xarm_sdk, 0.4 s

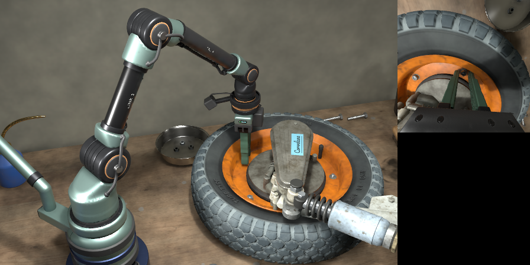R 402 -99 95, 0 0 -100, 92 40 0, 22. Camera -546 -686 971, 64 49 -58, 58 -82 -6
arm.set_servo_cartesian([401.6, -98.5, 95.4, 179.9, 0.1, 113.4])
arm.set_gripper_position(237)

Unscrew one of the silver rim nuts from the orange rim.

arm.set_servo_cartesian([399.9, -98.4, 95.3, 179.9, 0.1, 76.0])
arm.set_gripper_position(205)
